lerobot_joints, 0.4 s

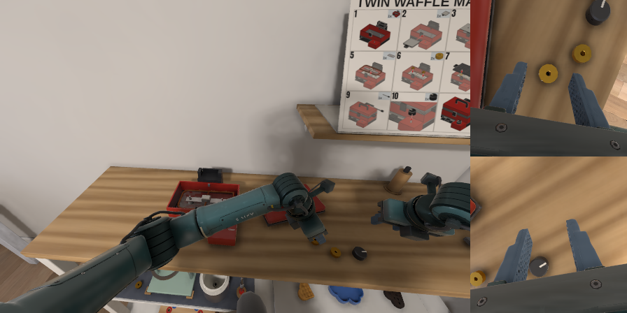R joints 63 84 -76 125 -124 67 64, 427 -376 101, 45 -11 -89, -27 -96 -1, 40. L joints 52 -5 -67 82 -130 74 -3, 419 -200 61, 11 -52 -85, -97 -23 1, 48. Torso joints 437. Base. Head 4 36. Camera 117 6 522, 81 6 -58, 7 -100 0
{"right_j1.pos": 63.1, "right_j2.pos": 83.8, "right_j3.pos": -75.6, "right_j4.pos": 125.1, "right_j5.pos": -123.8, "right_j6.pos": 67.1, "right_j7.pos": 64.1, "right_grip.pos": 36, "left_j1.pos": 52.0, "left_j2.pos": -4.9, "left_j3.pos": -67.2, "left_j4.pos": 82.4, "left_j5.pos": -130.5, "left_j6.pos": 73.7, "left_j7.pos": -3.0, "left_grip.pos": 44, "t1.pos": 437.2, "forward.pos": 0.0, "left.pos": 0.0, "turn_left.pos": 0.0, "pan.pos": 4.2, "tilt.pos": 35.6}

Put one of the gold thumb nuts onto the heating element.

{"right_j1.pos": 63.1, "right_j2.pos": 83.7, "right_j3.pos": -75.6, "right_j4.pos": 125.1, "right_j5.pos": -123.9, "right_j6.pos": 67.3, "right_j7.pos": 64.3, "right_grip.pos": 36, "left_j1.pos": 49.6, "left_j2.pos": -6.0, "left_j3.pos": -69.5, "left_j4.pos": 77.9, "left_j5.pos": -132.2, "left_j6.pos": 68.9, "left_j7.pos": -4.8, "left_grip.pos": 44, "t1.pos": 437.2, "forward.pos": 0.1, "left.pos": 0.0, "turn_left.pos": 0.0, "pan.pos": 4.2, "tilt.pos": 35.7}
